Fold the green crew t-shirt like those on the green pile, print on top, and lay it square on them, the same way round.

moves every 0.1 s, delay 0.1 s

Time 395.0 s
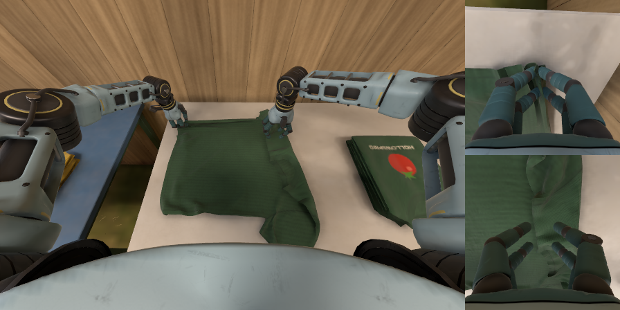C558 R543622355500600501600500498029t519477631i519523631m481522631r481478631e591542300 L441634382509597521501479598000t519500629i519488633m481493632r481504631e413551303 E500558

R502525491i500503501e497507502
R502523492e499509501
R502517494e499509501
hold
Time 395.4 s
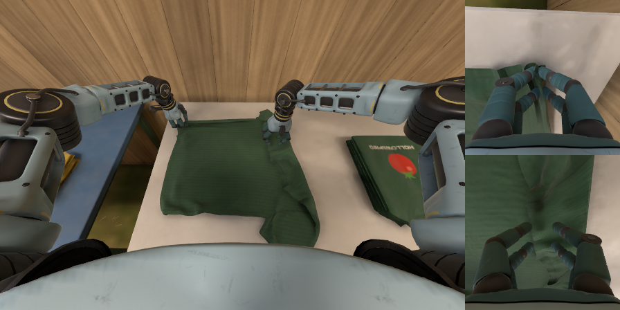C558 R543630352500600500600500498030t519477631i519523631m481522631r481477631e591545300 L441634382509597521501479598000t519500629i519488633m481493632r481504631e413551303 E500558

hold
hold
hold
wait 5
R500501499
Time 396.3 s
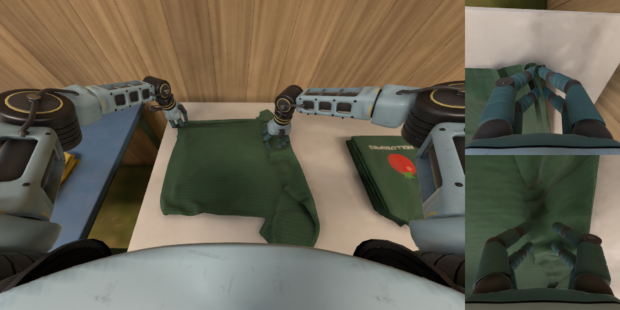C558 R544633352500600500600500498030t519477631i519523631m481523631r481477631e591546300 L441634382509597521501479598000t519500629i519488633m481493632r481504631e413551303 E500558

R500503499
R500504499
R500504499
R501504499
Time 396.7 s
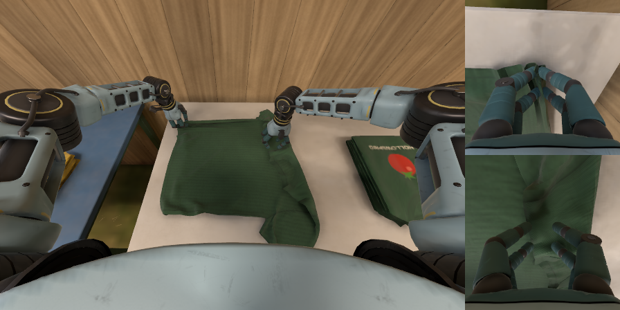C558 R544634352500600500600500498030t519477631i519523631m481523631r481477631e591546300 L441634382509597521501479598000t519500629i519488633m481493632r481504631e413551303 E500558

R501504499
R500504499
R500504499
R500504499
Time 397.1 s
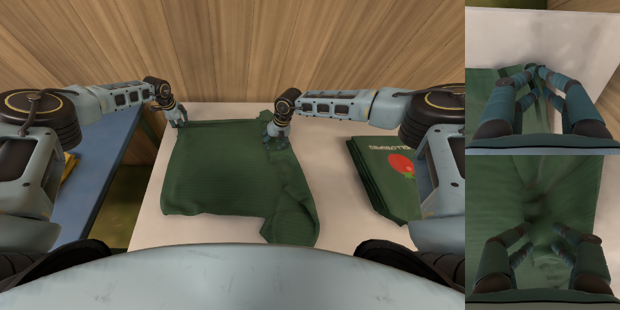C558 R544635352500600500600500498030t519477631i519523631m481523631r481477631e591547300 L441634382509597521501479598000t519500629i519488633m481493632r481504631e413551303 E500558

R500504499
hold
hold
hold
